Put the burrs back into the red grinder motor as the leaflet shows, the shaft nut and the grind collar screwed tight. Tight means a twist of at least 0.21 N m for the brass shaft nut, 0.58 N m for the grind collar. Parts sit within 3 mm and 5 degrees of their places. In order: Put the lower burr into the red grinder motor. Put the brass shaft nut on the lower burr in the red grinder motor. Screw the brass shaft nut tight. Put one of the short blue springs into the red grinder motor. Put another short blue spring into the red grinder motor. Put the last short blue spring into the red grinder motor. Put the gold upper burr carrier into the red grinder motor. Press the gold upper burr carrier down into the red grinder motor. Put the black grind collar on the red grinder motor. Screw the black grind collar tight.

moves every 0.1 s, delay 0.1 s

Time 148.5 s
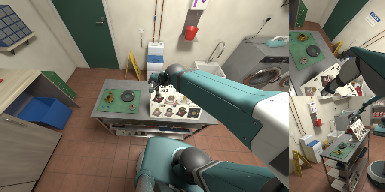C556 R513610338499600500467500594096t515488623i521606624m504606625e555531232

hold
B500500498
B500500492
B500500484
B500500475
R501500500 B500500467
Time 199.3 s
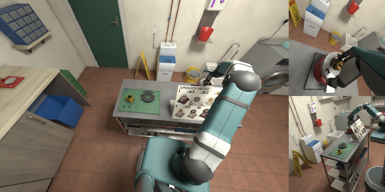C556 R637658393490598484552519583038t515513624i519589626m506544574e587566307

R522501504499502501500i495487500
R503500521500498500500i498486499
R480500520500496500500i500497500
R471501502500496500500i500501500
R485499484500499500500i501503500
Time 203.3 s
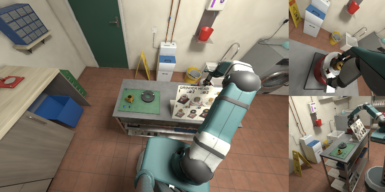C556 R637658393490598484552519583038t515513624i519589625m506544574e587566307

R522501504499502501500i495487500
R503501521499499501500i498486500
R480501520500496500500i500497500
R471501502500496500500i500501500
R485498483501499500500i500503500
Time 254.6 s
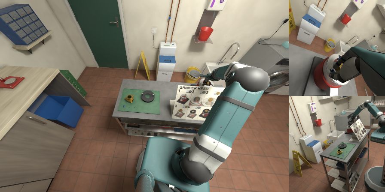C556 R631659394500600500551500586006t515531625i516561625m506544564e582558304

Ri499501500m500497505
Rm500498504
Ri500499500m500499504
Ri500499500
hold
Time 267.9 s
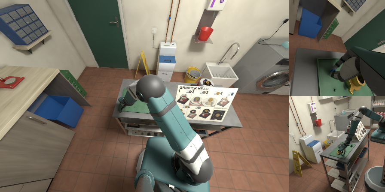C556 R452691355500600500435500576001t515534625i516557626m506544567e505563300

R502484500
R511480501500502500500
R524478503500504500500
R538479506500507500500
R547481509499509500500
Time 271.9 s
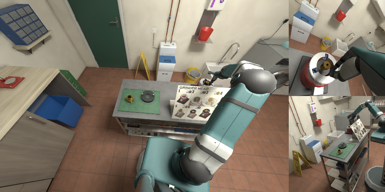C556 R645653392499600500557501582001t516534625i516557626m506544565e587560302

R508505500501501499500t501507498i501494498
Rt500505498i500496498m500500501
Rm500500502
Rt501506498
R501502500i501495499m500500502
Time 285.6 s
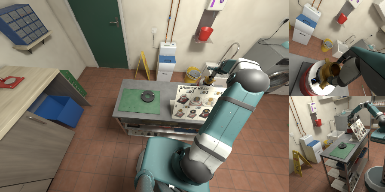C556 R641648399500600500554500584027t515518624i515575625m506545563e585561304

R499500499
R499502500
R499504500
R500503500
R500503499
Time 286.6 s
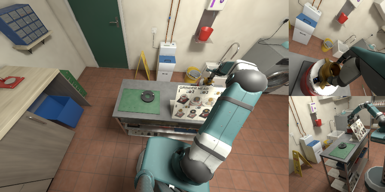C556 R641652399500600500554500584027t515518624i515575625m506545563e586562305

R500504499
R500503499
R500503500
R500503500
R500504500
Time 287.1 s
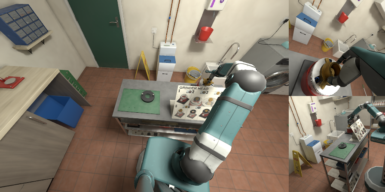C556 R641655399500600500554500584027t515518624i515575625m506545563e586563306

R500503499t502521495
R500498499
hold
R500498500
hold
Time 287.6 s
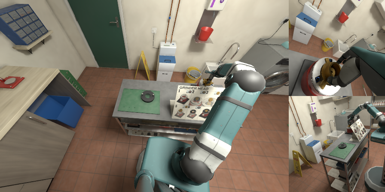C556 R641656399500600500554500584027t515518624i515575625m506545563e586564306

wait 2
R500500500t501517497i502483497
Rt501507499i501493499
Rt500499500i500501500
Rt500497500i500503500
R499500499t500496500i500505500
Rt500494500i500507500m500499505
Ri500505500m500500506
R500500500t500498500i500502500m500500506
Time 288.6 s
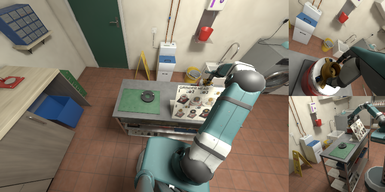C556 R641656399500600500554500584035t515512624i515581625m506544564e586564306

Rm500500506
Rm500499505
R500499500
R500492499m500500502
R499484496499500500500
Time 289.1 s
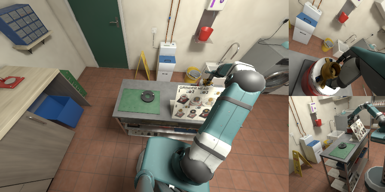C556 R641655399500600500554500584038t515510624i515583625m506543573e586564306

R495484487497500502500
R490490476493501504500
R488494470491501506500
R487497469491501506500
R489503473492501505500
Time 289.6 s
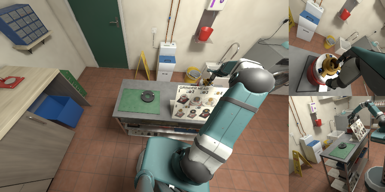C556 R638650390495600492554509583038t515510624i515583625m506544574e584557301

R491508478494501504500
R495514488496501503500
R498518495
R497516500499499501500
R494510503
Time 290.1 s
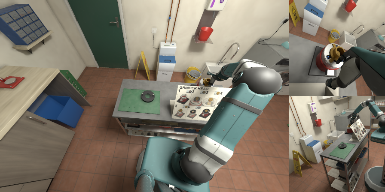C556 R634655381489598484555520581038t515510624i515583625m506544574e584555299

R490504505500498500500
R490501506500498500500
R492500506500498500500
R493500506500498500500
R494500506
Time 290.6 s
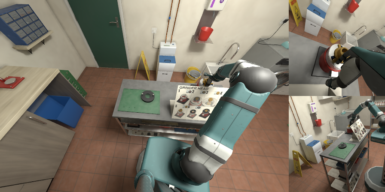C556 R630657383489598483552520583037t515510624i514583625m506544574e583556301

R494500506i502501500
R495500504500499500500
hold
hold
R499501501
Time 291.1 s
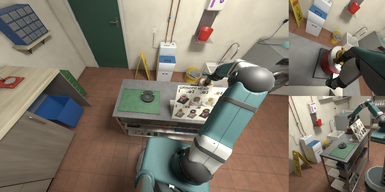C556 R628657384490598483551520584037t515510624i515582625m506544574e582556302

R499500501t500496500i501506500
R499492501t500484500i501520500
R499483501t500485500i501523499
R499478502i502522497
R497478501i500504499
R485483501500498500500i498500499
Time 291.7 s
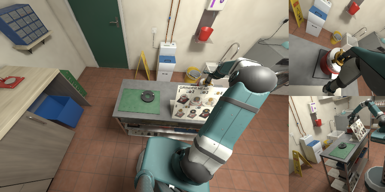C556 R628652385490598483551520584062t515495624i517602625m506544574e581554300

R470492502500495500500i498497500
R456502503501492499500i499497500
R448509505501491499500i500498501
R445513506501490500500
R444513507501490500500
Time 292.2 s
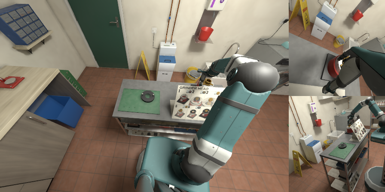C556 R612649386492598483543519589062t515495624i515600625m506544574e574549298

R444511508501490500500i500499500
R443510508502490500500
R443509507502490500500
R443509506502489500500
R443508505502489500500
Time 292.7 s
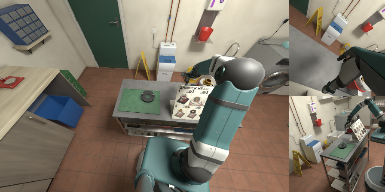C556 R584655389496599485526516595061t515495624i515599625m506544574e563548299

R442508504502489500500
R442509501503489500500
R443511499503489500500
R443513497503489500500
R444515495503489500500
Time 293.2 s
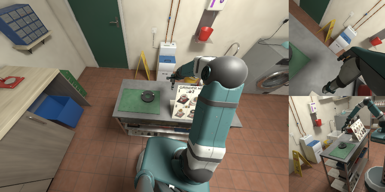C556 R556660390500599488507512599061t515495624i515599625m506544574e553547300

R445517493504490501500
R446519491504490501500
R447521489505490501500
R447521488505489501500
R448519488504490501500
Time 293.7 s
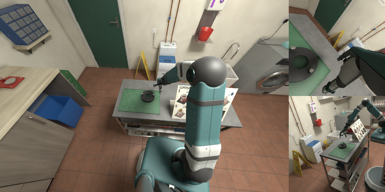C556 R530669387501600495488505599061t515495624i515599625m506544574e543549303

R450516490503490501500
R460516492502492501500
R473515495501495501500
R487511497
hold
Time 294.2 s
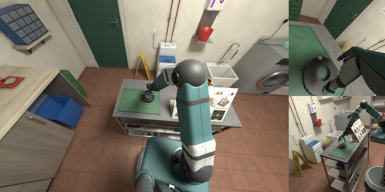C556 R509678383500600500473500596061t515495624i515599625m506544574e534554306

hold
R499500499
hold
hold
Rt500499500i500501500
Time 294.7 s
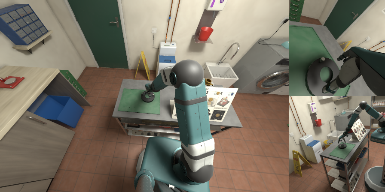C556 R507679382500600500473500596061t515495624i515599625m506544574e533554306

Rt500493498i501509496m499503510
Rt500482494i503519491m498522532
Rt500475487i505525485m497561538
Rt501477486i504518489m499574523
Rt498487489i503513490m500563500
Rt499495494
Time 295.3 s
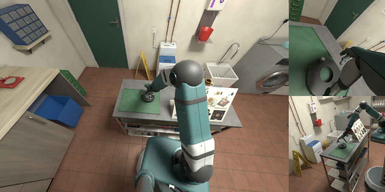C556 R507679382500600500473500596096t515469613i520623612m504598617e533554306

Rt499498497
hold
R500504500t501499499
R500513500
R500521500
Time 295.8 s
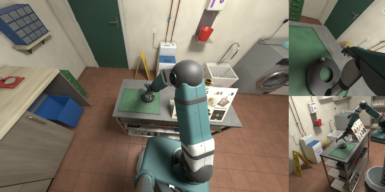C556 R507679382500600500473500596096t514464607i521630607m504630608e533555307

R500524500
R500523500
R500519500
R501516500
R501513500
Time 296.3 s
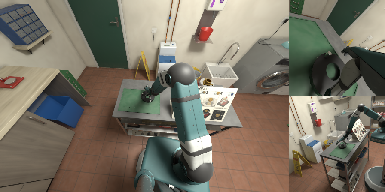C556 R507690382500600500473500596096t515463607i521630607m504630608e531562313

R500509500
R500504500
hold
hold
hold
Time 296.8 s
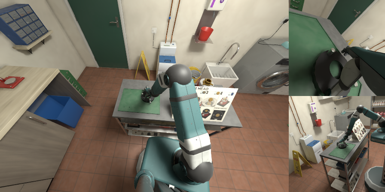C556 R507694382500600500473500596096t515463607i521630607m504630608e531564315

Rt500505505i500495505m500495505
hold
Ri500494505m500495505
Rt500504502i500493505m500494504
Rt500503502i500493505m500494504
Rt500503502i500494504m500494504
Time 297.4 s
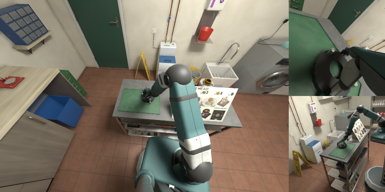C556 R507694382500600500473500596096t515469612i521623613m504624615e531564315

Rt500499499i500499500m500495503
Rt500497497m500495503
Rm500495504
Rt500504503i500496502m500499500
Rt500510507i500493504m500497500
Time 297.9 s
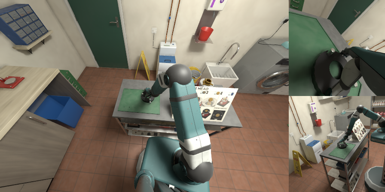C556 R507694382500600500473500596096t515468610i521620615m504616620e531564315

Rt500515509i500489505m500495500
Rm500494501
Rt500512506i499489505m500493502
Rt499511505m500492502
hold
hold
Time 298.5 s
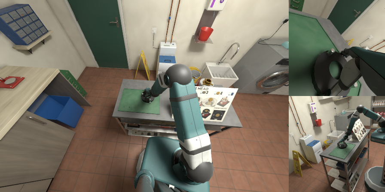C556 R507694382500600500473500596096t516474616i521618617m504616620e531564315

R500493500
R501486501
R505479502t498508503i499488504m501491502
R512476503500502500500
R525475508500505500500
R537474513500508500500
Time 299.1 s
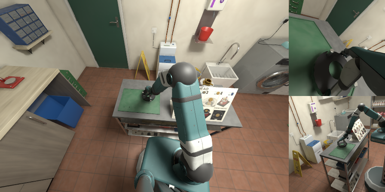C556 R510687383500600500474500597096t516475616i521617617m504616620e533559311

R545473517500510500500t498506502
R548472518500510500500
R548471518500510500500
R548471517500509500500t498505502i499488505m501490503
R549471515500509499500
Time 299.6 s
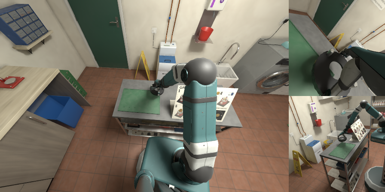C556 R530673391500600500490500600096t516475616i521617617m504616620e543553307

R551473512500509499500
R554475510500510500500
R555478507500510500500
R556481505500510500500
R557483503500510500500
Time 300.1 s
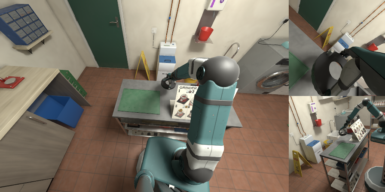C556 R556660397500600500507500600096t516475616i521617617m504616620e553549302

R558485502500510500500i499487505m501489503
R558486501500510500500
R558486500500510500500
R558486500500510500500
R558486499500510499500
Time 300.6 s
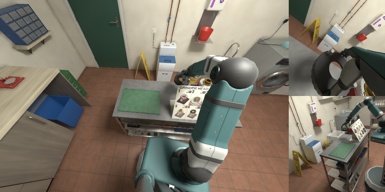C556 R584652398500600500525501597096t516475616i521617617m504616621e563548300

R558486499500509499500
R557487499500509499500
R558488500501509500500
R558492500501509500500
R558497499500509500500
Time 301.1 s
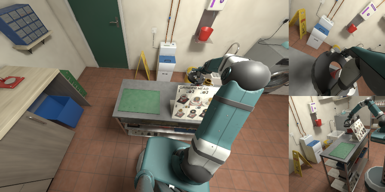C556 R612646398500600500541500591096t516475616i521617617m504616621e573551300

R556505499500508499500
R552512500500507499500
R539517499500505499500
R524517499501503499500
R511511499
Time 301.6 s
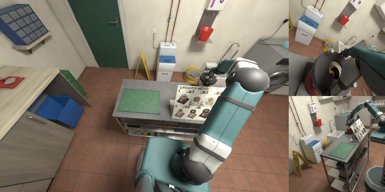C556 R638649399499600499553501585096t516475616i521617617m504616621e584560304

hold
R501500499500500500500
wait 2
R500500500i499486505m501489502
R500502500
R501504501
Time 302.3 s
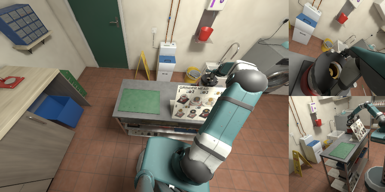C556 R641652399500600500554500584096t516475616i521617617m504616621e586562305

R501505501
R500505500
R500504500
R500504500
R500505500
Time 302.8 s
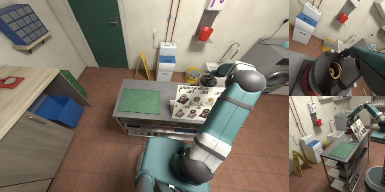C556 R641655399500600500554500584096t516475616i522617617m504615621e586563306

R500505500
R500505500
R500505500
R500505499
R500505499
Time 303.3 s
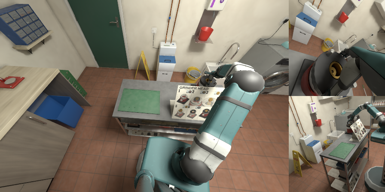C556 R641658399500600500554500584096t516475616i522617617m504615621e587565306

R500505500
R500505500i498485505
R500505500
R500505499
R500499500500500500500
